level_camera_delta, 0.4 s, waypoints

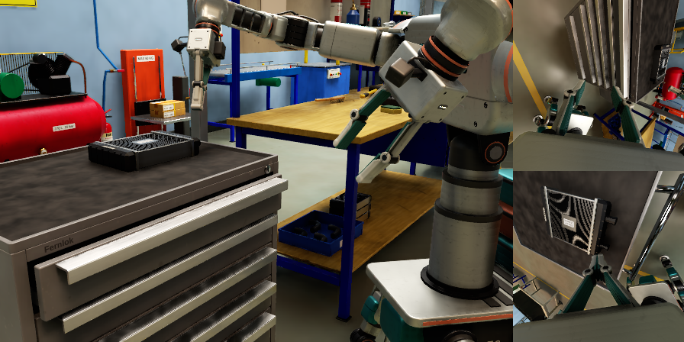R -145 176 1233, -10 88 -46, 22 47 86, 0. L 156 185 747, -48 79 38, -39 -58 71, 60. Camera 1205, 0 27 96, 100 -1 0

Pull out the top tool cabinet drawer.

R340524540461534501500 L372564477539470533499
